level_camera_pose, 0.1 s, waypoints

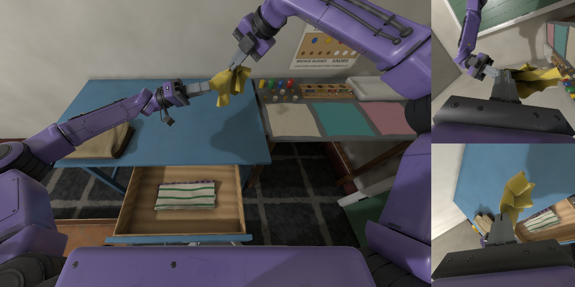R 57 256 481, -43 85 30, 70 53 -48, 2. L -29 301 426, 97 -23 7, 17 86 48, 2. Base. Head 0 55. Camera 1444, 0 82 57, 100 0 0
R514564370457585530570553452002 L493575357597477507517586548002 B500500500 E500500

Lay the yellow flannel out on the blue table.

R514566371456585530570553452002 L491575356599485507512594532001 E500499
